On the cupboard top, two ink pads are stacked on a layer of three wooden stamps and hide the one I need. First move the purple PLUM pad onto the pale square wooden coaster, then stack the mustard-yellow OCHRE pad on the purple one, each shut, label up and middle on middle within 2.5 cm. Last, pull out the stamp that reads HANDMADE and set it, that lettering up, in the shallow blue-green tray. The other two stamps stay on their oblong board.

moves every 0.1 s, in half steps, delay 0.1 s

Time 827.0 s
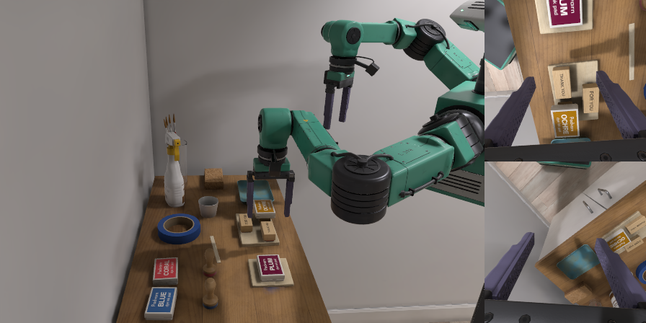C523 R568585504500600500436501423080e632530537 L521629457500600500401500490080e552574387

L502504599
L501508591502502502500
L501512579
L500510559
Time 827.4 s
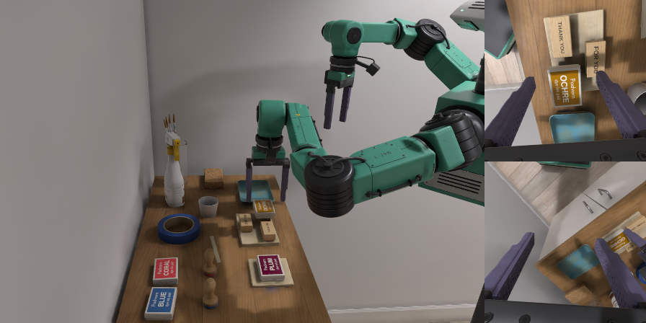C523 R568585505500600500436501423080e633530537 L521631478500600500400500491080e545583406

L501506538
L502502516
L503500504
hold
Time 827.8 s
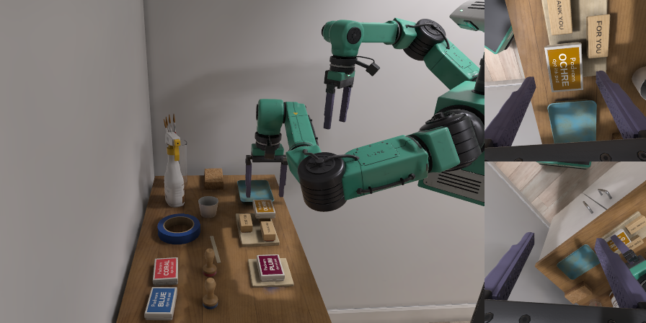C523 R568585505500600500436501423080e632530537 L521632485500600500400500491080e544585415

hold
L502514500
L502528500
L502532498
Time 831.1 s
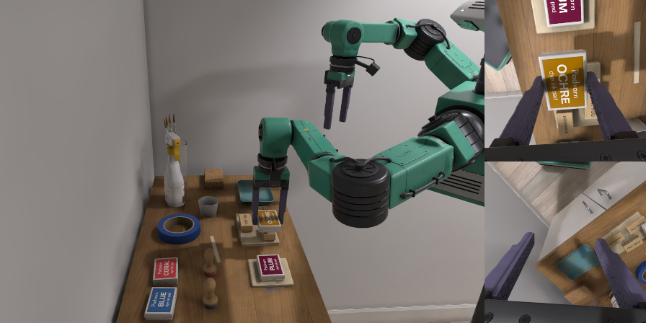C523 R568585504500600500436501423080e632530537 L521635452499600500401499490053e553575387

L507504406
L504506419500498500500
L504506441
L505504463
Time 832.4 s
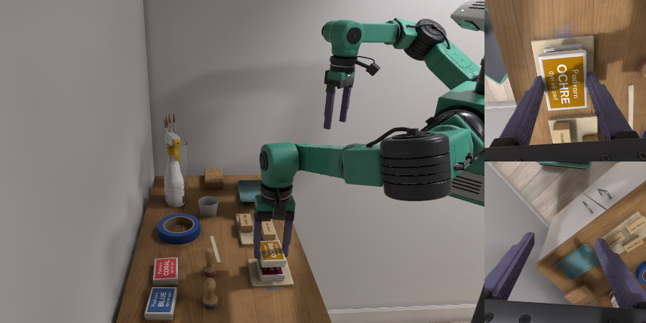C523 R568585504500600500436501423080e632530537 L522641429500600500401500489053e565557373

L502516500500502500500
L502512500
L502508500
hold
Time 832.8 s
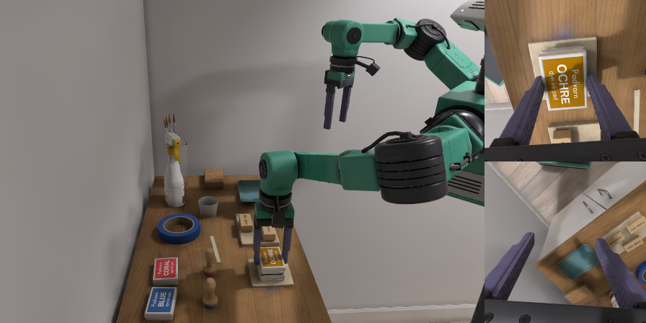C523 R568585504500600500436501423080e632530537 L522645430500600500401500490053e564559374

L504500501500500502527
L504498501
hold
hold
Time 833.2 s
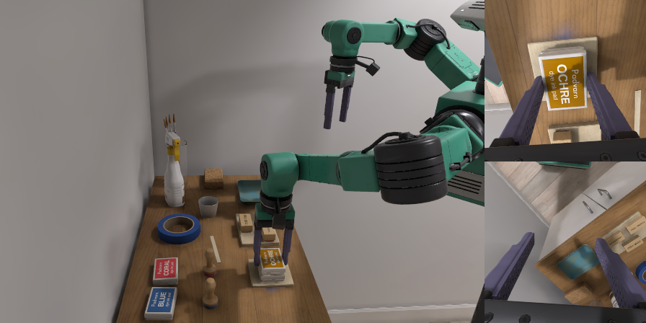C523 R568585504500600500436501423080e632530537 L522646430499600500401499490059e564559373

hold
L502498500
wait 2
L502478500
L503458506
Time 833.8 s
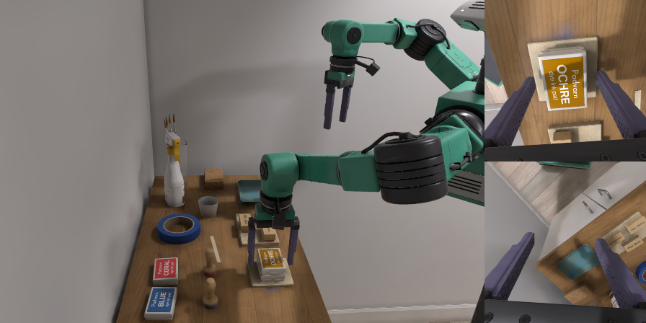C523 R568585504500600500436501423080e632530537 L522646430499600500401499490080e564559373

L502448530502500500500
L501448561502500500466
L498464585502500500500
L498484597502500500500
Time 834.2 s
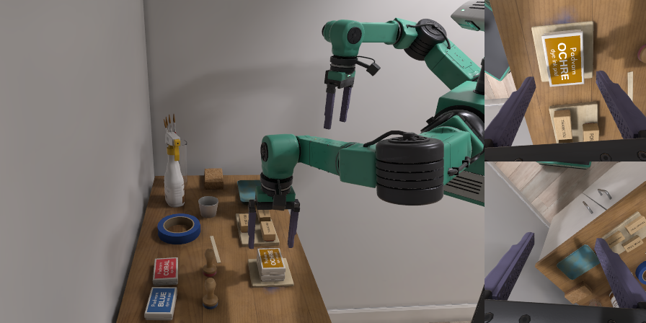C523 R568585504500600500436501423080e632530537 L522636436499600501401499490078e563560375

L499496603504500499500e447574566
L499500603
L501500603504500501500
L502504601504500501500
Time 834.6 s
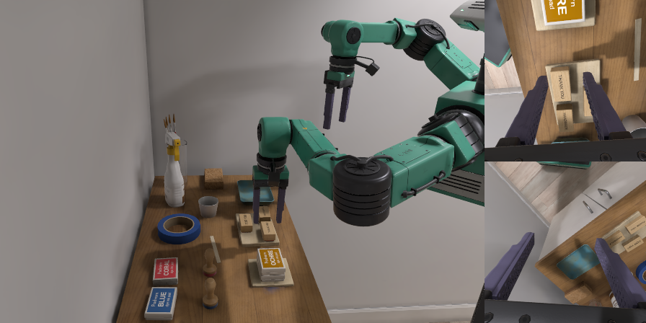C523 R568585504500600500436501423080e632530537 L521634458500600503401500490046e552576388

L500508595504500501500
L500510585504500501500
L501510563504500501500
L501506538
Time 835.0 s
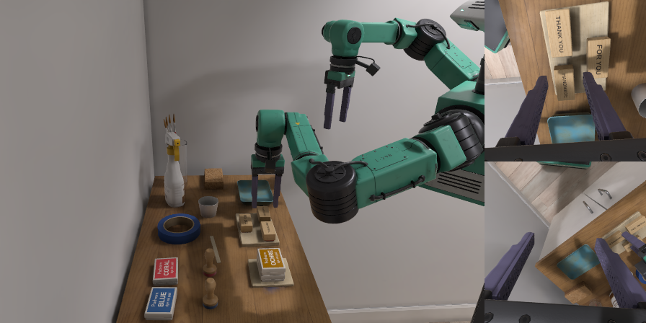C523 R568585505500600500436501423080e633530537 L521636479500600505401501490046e546586406

L503504518
L501500504502500502500
hold
hold
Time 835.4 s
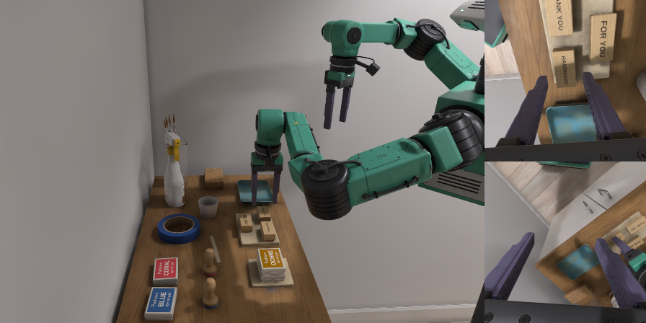C523 R568585504500600500436501423080e632530537 L521637485500600507401501490046e546587411

L502512502
L504528501
L504534501
L504532501500502502500
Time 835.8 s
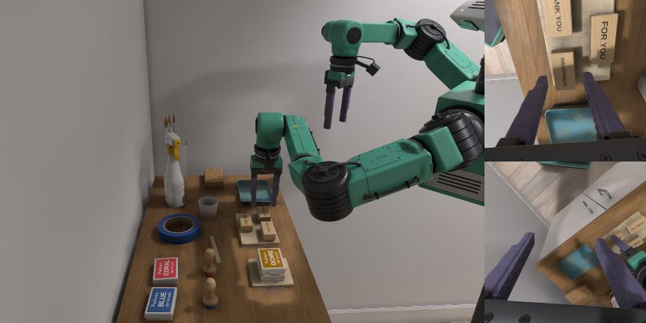C523 R568585505500600500436501423080e632530537 L520640485500600507401500490046e546588411

L502526502
L502522500
L502516502
L504510501
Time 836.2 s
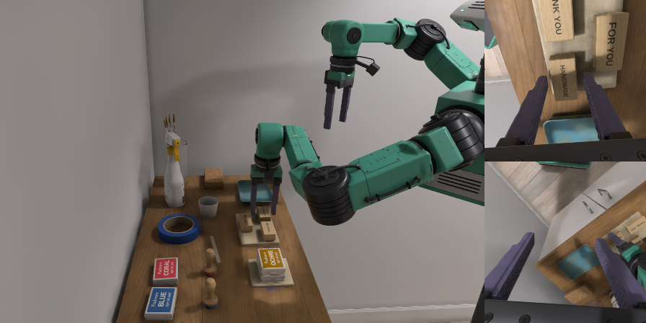C523 R568585504500600500436501423080e632530537 L520647485499600507400500491046e547590411

L504504499
hold
hold
L502498500500500500460
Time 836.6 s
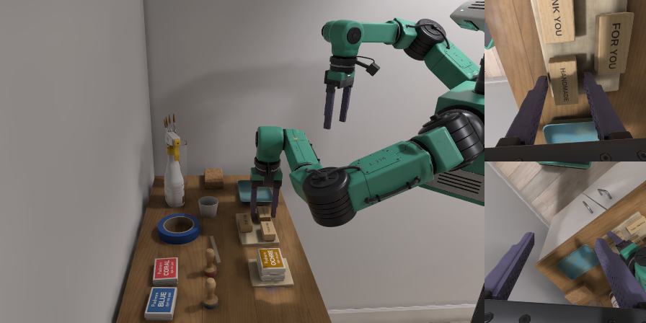C523 R568585504500600500436501423080e632530537 L521648485499600507400500491046e547591411

L502498500500500500460
L502498502500500500460
L502498502500500500490
L504498499500500500490
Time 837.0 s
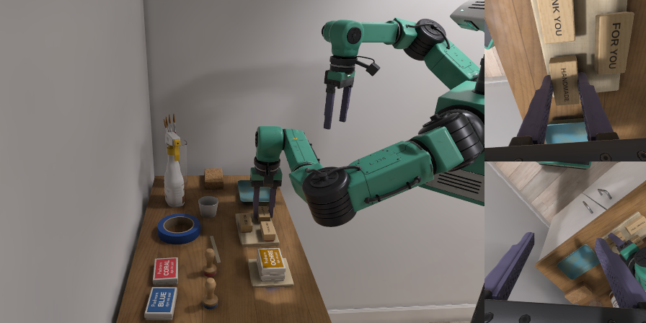C523 R568585504500600500436501423080e632530537 L521648485499600507400500491031e547591411

L504498499500500502490
hold
L502498500500500500500
hold
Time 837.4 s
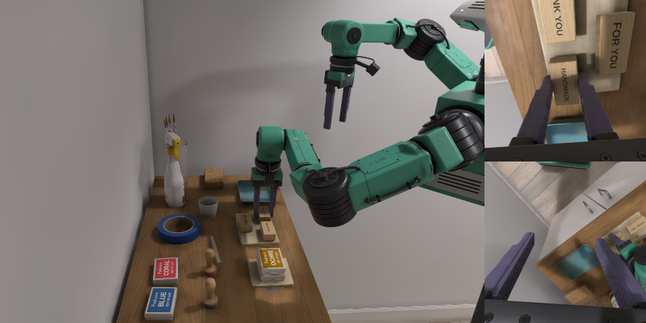C523 R568585504500600500436501423080e632530537 L521648485499600507400499491031e547591411

hold
hold
L502480500
L503460504
L499446524
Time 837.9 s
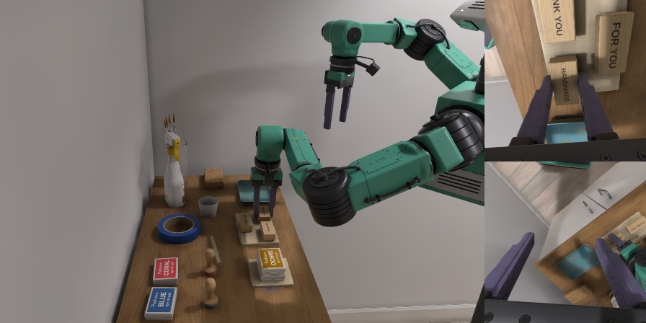C523 R568585505500600500436501423080e632530537 L521647485499600507400500491031e547590411

L497442551
L495460576
L491482592
L490496596
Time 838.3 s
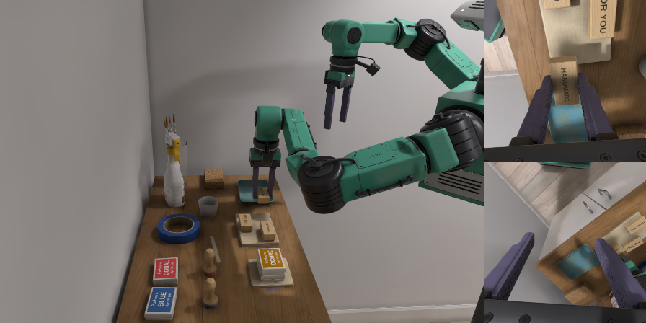C523 R568585504500600501436501423080e632530537 L519637495500600507400500491031e545588422

L489504594
L492514586
L493522576
L496522553
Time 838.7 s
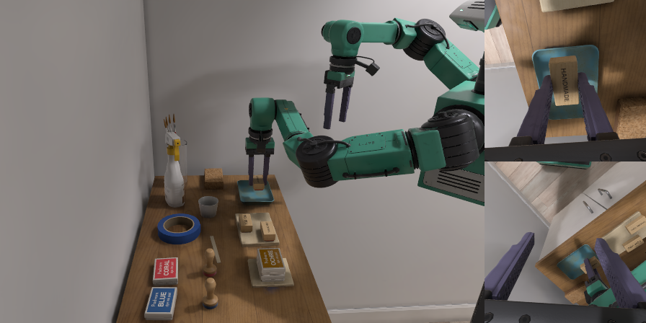C523 R568585505500600500436501423080e632530537 L517638516500600506400501491031e548586444

L496516531
L498508512
hold
hold
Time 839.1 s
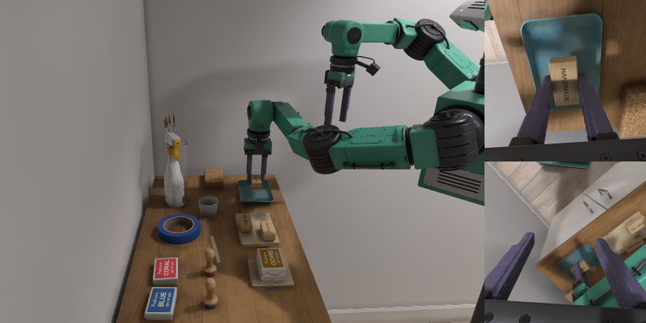C523 R568585505500600500436501423080e633530537 L516642524499600507400500491031e553584454

hold
hold
hold
hold
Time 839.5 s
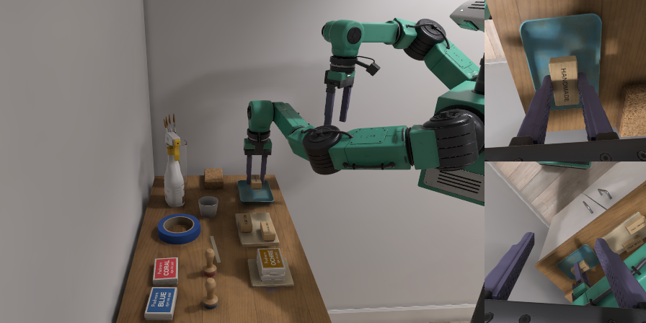C523 R568585505500600500436501423080e633530537 L516642524499600507400500491031e553584454

L504500497
hold
hold
hold
L502508498
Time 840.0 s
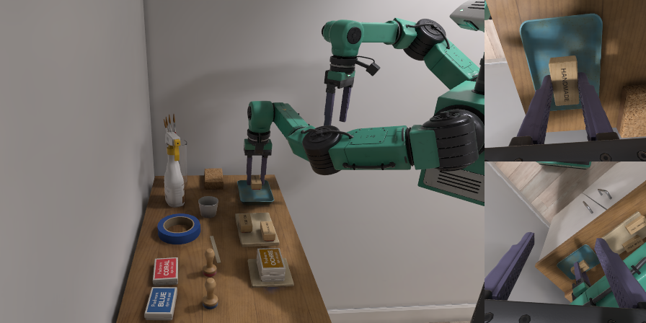C523 R568585505500600500436500423080e633530537 L516642524499600507400500491031e553584454

L502520498
L504522497
L504520497
L502518498
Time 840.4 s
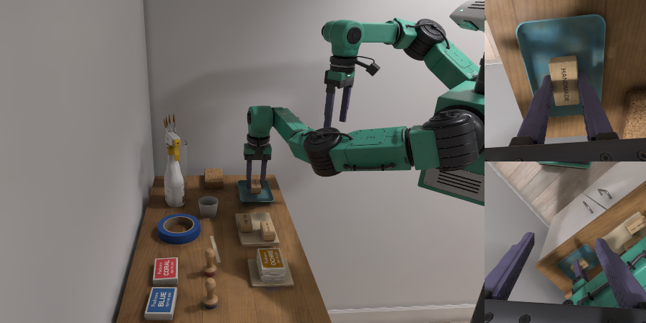C523 R568585505500600500436501423080e633530537 L516646524499600507400500491031e553585454

L502514498500502500500
L504510497
L504508499
hold
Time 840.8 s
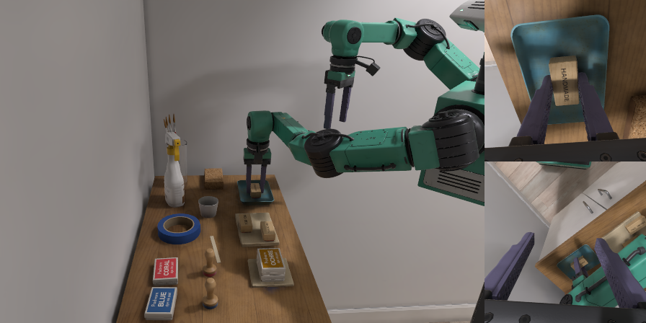C523 R568585505500600500436501423080e633530537 L516650524499600507400500492031e554586455

L502498498500500500515
hold
hold
hold
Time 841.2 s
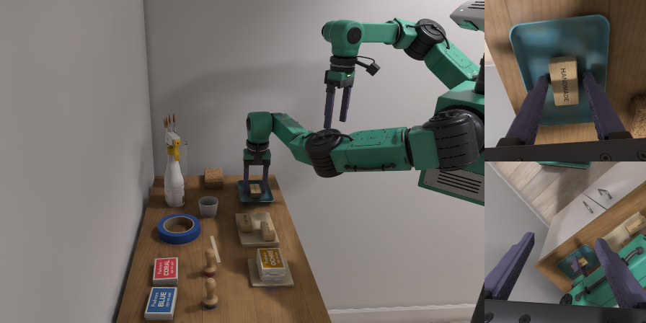C523 R568585505500600500436500423080e633530537 L516650524499600507400500492046e555586456

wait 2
L504480497
L503460493
L506440483e478484473
L508426471500500500534e472482460
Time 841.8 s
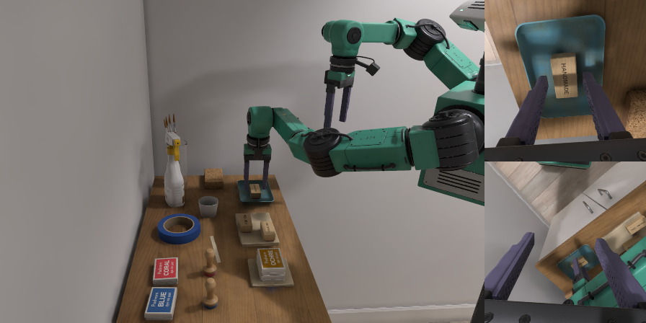C523 R568585505500600500436500423080e633530537 L516645523499600507400500492046e553586454

L512424454e470486448
L514430439
L515442433
L515454439
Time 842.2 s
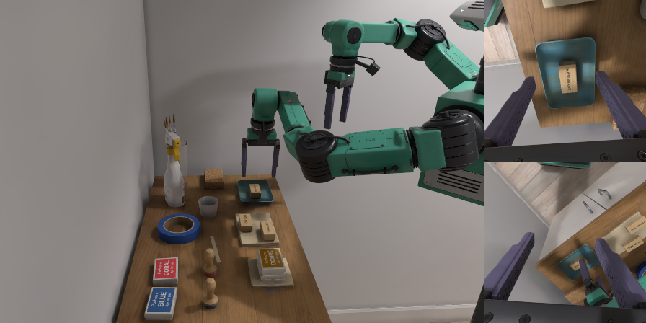C523 R568585505500600500436500423080e633530537 L518629513498600508400499492080e546583442

L512468454
L508478471
L506488487
hold
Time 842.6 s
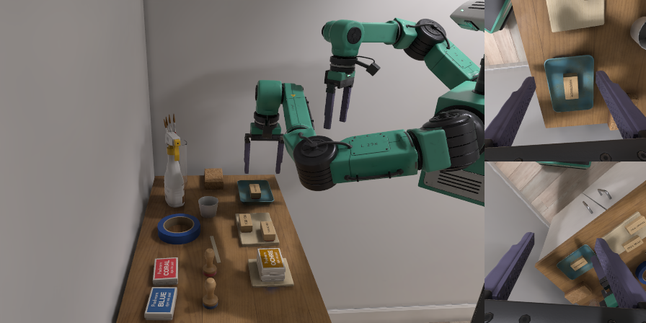C523 R568585504500600500436501423080e633530537 L520623504499600507400499492080e544583432

hold
hold
hold
hold
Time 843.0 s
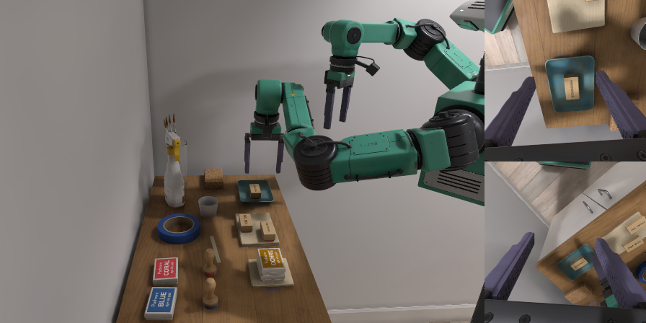C523 R568585505500600500436501423080e632530537 L520623504499600507400500492080e544583432

hold
hold
hold
hold
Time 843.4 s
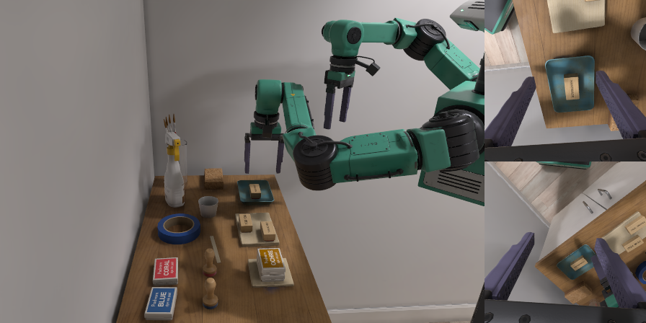C523 R568585505500600500436501423080e633530537 L520623504499600507400500492080e544583432

hold
hold
hold
hold
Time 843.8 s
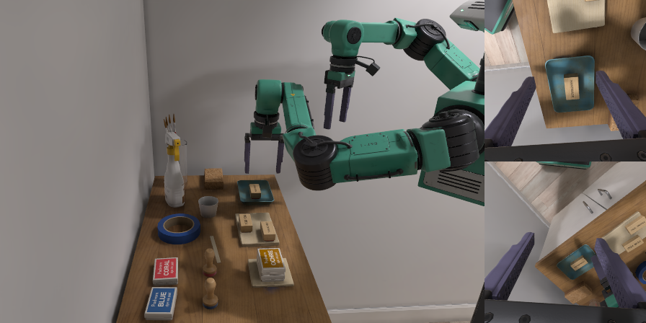C523 R568585505500600500436501423080e633530537 L520623504499600507400500492080e544583432

done
